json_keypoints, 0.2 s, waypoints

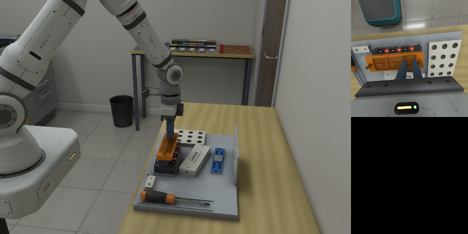R 450 308 915, 0 -1 -100, 0 100 -1, 15. Base. Camera 613 -664 1440, -13 90 -42, 99 15 0
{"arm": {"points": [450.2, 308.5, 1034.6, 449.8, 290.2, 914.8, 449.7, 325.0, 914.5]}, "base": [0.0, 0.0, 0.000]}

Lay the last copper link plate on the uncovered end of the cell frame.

{"arm": {"points": [450.3, 308.6, 1030.4, 449.8, 292.9, 910.5, 450.0, 322.4, 910.3]}}
